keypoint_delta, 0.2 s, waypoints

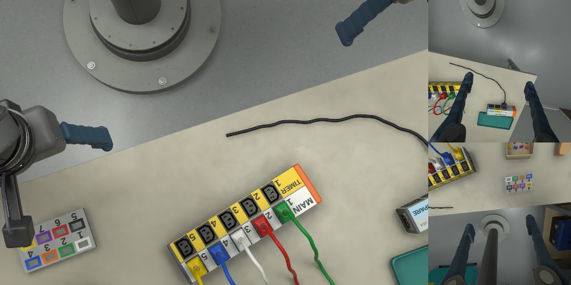R -211 637 63, 0 100 0, -93 0 -38, 124. L 244 632 260, 0 100 0, 93 0 38, 124. Camera 854, 0 99 13, 100 0 0

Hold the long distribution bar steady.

R500500500463500485537500515
